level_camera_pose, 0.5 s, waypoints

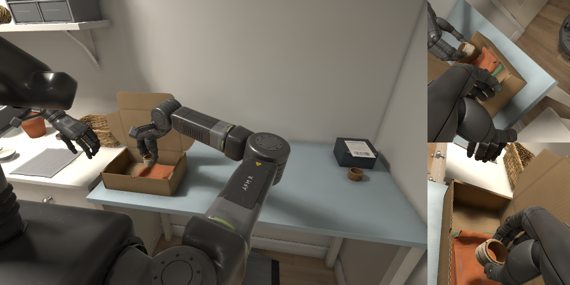R -239 446 681, -6 100 5, -75 -7 65, 31, tips 15 22 124, 21 68 126, 4 68 125, -12 63 122, -27 66 110. L -484 437 707, 3 99 13, -93 -2 36, 60, tips 15 -9 124, 21 -84 125, 4 -84 125, -12 -84 122, -27 -87 109. Base. Camera 567, -2 50 86, 100 4 0
R440612420494600505425493565031t500500500i500500500m500500500r500500500l500500500 L379609427503599513407498536060t500500500i500500500m500500500r500500500l500500500 B500500500

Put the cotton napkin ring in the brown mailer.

R440612420494600505425493565017t501512498i500492498m500496499 Lt500501500 B487597503
